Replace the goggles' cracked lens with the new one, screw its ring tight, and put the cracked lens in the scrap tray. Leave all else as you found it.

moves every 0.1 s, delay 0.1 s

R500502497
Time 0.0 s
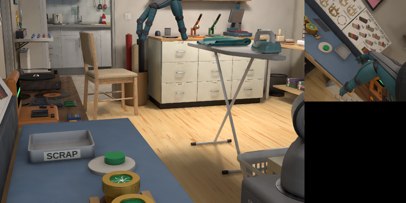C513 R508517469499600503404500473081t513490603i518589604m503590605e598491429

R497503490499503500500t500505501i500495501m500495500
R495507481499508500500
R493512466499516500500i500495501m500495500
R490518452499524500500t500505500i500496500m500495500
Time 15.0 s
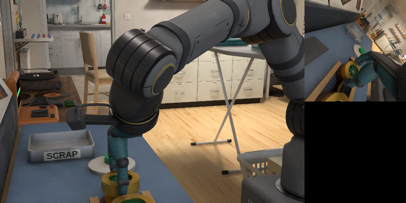C513 R490566383500600499469501595049t513508605i517571605m503570605e553505409

R500502498501424500500t501516498
R500503497500425499500t502520498i500488499
R500505496500426498500t502527495i499484498m500491498
R500505495499432499500t503533493i499479497m500488498
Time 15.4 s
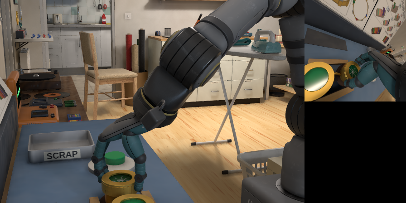C513 R490566383501600500410501543050t513508604i518570605m503570605e567495420

R499504494498441500500t502534491i499477496
R498503495497449501500t502533492m501487498
R498503495498451501500t502532492
R497502497499451501500t502530493i500478497
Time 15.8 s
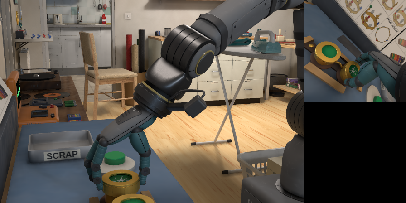C513 R490566383502600501403502474049t513509605i517571605m502571605e577492425

R497502498500451501500t502528494i500480497m501488498
R497502498499447500500t502524495i500483498m501489498
R498501497499439499500t501522496i499484498m501490498
R498501497499430499500t500521497i499485499
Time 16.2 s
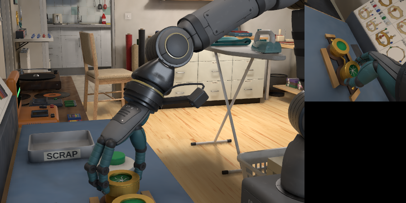C513 R490566383500600502429501429049t514509605i518571605m503571605e574492427

R499501496498425499500t500520497m501491499
R499501497498424498500t500521497
R499501498499424498500t501524496i499485498
R499501498499424498500t501528495i499483498m500491499
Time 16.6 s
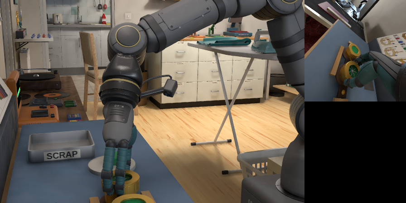C513 R490566383499600501497501400050t513507605i518570606m504570605e559497431

R499502498500424498500t501531493i499482497m500490498
R499502498500424498500
R499502498500424498500
R499502498501438498500t500530494
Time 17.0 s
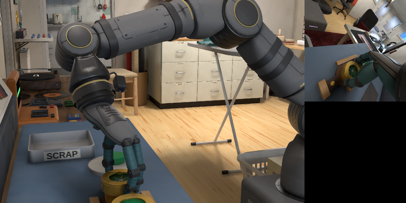C513 R490565383499600500571501429049t514508605i518570605m503570605e540511428

R499502498501460498500t500528494
Rt499526495i499483498m501491498
Rt499525495i499484498
Rt499523496i500485498
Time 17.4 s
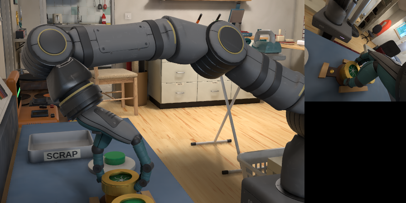C513 R490565383500600500597500475049t514508605i518571605m503570605e533522418

Rm500492498
Rt499522497i499486499m500492499
Rt499510500i499493500m500496500
Rt501500500i499500500m501500500
Rt500499500i500501500m500501500
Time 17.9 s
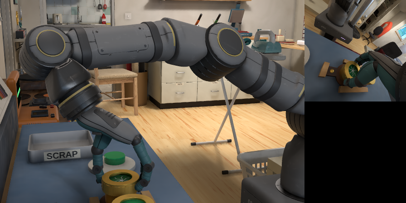C513 R490565383500600500597500477052t514506605i518572606m504571606e533523418

Rt500499500i500502500m500502500
Rt500499500i500502500m500502500
Rt500497500i500503500m500503500
Rt499495500i500505500m500504500
Rt499497500i500503500m500502500
R499502499500514500500t499499500i499500500
R499502499500536500500t499501500
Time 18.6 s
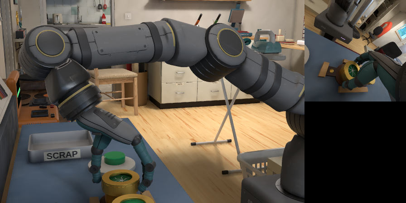C513 R490565382500600500597500477062t514502605i518577606m504576606e533523418

R500501499500557500500
R500500499500569500500
R501500499500574500500
R500501499500576500500
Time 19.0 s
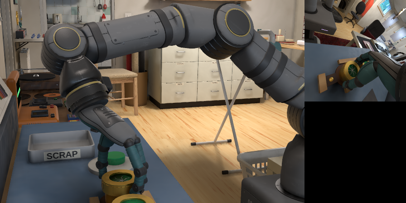C513 R490565382500600500571500429060t513503605i517576606m504576606e538514427

R500502499500577500500
R499502500500577500500
R499502500500577500500
R499502500500577500500
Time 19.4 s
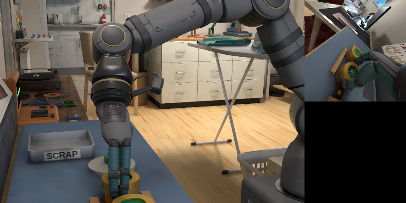C513 R490565382500600501498501400060t513503605i517576606m504575606e555499432

R498503499500572500500
R498503497500565500500
R498503496499560499500
R498503495499555499500
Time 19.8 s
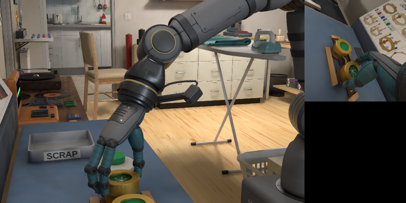C513 R490566383501600500430501429060t513503605i517576606m504575606e572492428

R499503494500552499500
R500503495501549500500
R499502495501553500500
R499501496501560501500
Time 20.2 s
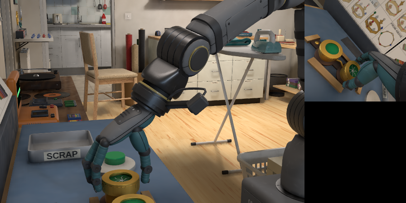C513 R490566383502600500403502475060t513503605i517576606m504575606e577492426

R498500497501567502500
R498500498502572502500
R498500498502575502500e459516484
R498501498502577501500
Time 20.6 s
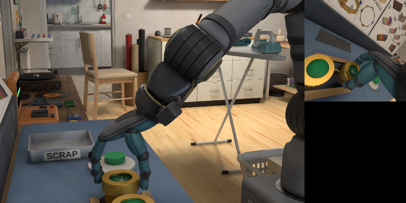C513 R490565383501600499410501543060t513503605i517576606m504575606e570494421

R499502498501577500500
R499503498501577500500
R500503497501577499500
R500503497501576499500
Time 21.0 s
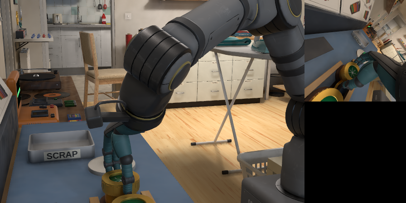C513 R489565383499600499469501595060t513503605i517576606m504575606e554503411

R500502497501566499500
R500502497501544499500
hold
R499501497
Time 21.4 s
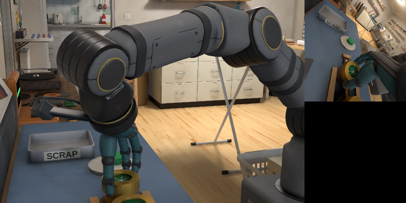C513 R490565383500600500534500594060t513503605i517576606m504575606e544516403

hold
hold
hold
Rt500504500i500496500m500495500
Rt500509500i500491500
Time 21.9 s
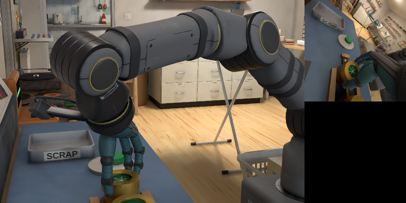C513 R490565383500600500537500593060t513503605i517576606m504575606e543518402

Ri500496500m500495500
Rt500503500i500502500m500498500
Rt500511499i500493500m500496499
Rt501526496i500482498m500491498
Rt503538490i500473495m500486497
hold
R498501498500490500500t503539488i499472494m501484497
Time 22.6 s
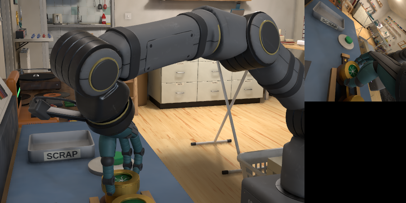C513 R490565383500600500537500593049t513509605i518571605m503571605e543518402

R498501498500469500500i498473494
R499501498500448500500t502535490i498475495m501486497
R499501498500433500500t502530493i499479497m501488498
R499501498500427500500t502525495i499483498m501490498
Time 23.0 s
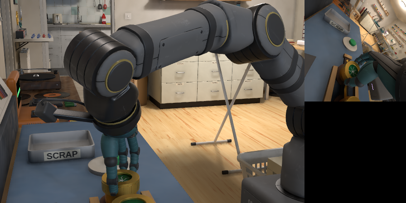C513 R490565383500600500514500599049t513509605i518571605m503570605e546513404

R499501498500425500500t502520497i499486499m501491499
R499501498501424500500t502517498i499488499m501493499
R499502498501424500500t502515498i500489499
R500503497501424500500t502517498
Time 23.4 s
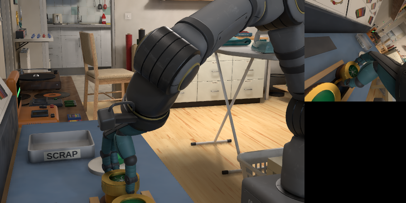C513 R490565383500600499440501580050t513508605i517571605m503570605e559500413

R500504496500426499500t502523496i499485498m501491498
R500505495500429499500t502532493i499480497m501489498
R500504494498438499500t502533492i499478496m501488497
R499503494498446500500
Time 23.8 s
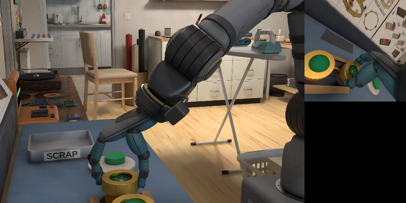C513 R490565383502600500401502513049t513508604i518571605m503570605e573493423

R498503495498451500500t503530494i499478497m501487498
R498502496499451500500t503528494i499480497m501488498
R497502497499451500500t503526495i499482497
R498502498499449500500t503523496i499484498m501490498
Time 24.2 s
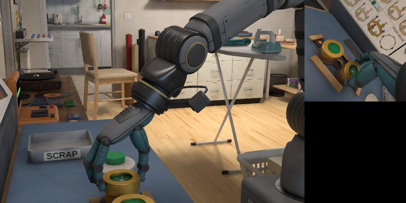C513 R490565383501600501411501455049t512509604i518571605m503571605e577492426

R498501497498441500500t501521497i499485499m501491499
R499501497498433500500t501519497i499486499
R499501497498427499500t500519498m501492499
R499501497498424499500t500521497i499485498m501491499
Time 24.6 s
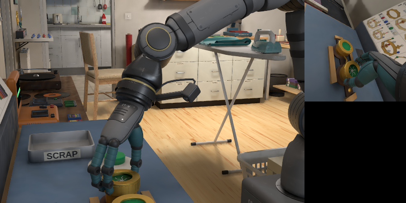C513 R490565383500600502451501413050t514509604i518572605m503570605e570493428

R499501497499424499500t500524496i499483498m501490498
R499501498499424499500t501529494i499482497
R499501498500424499500
R499502499500424499500
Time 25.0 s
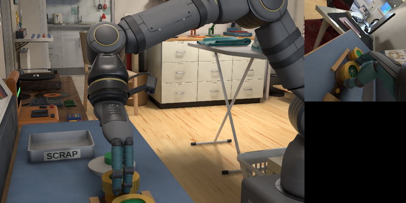C513 R490565382499600500529501404050t514507604i518570605m503569605e552502430

R499502499500424499500t501528495i499483498
R499502499501431498500t500527495
R499502499501451498500
Rt500525496i499484498m501491499
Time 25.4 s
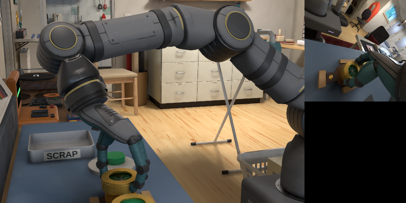C513 R490565382499600499589501455049t514508605i518571605m503570605e536517422

Rt500524496
hold
hold
hold
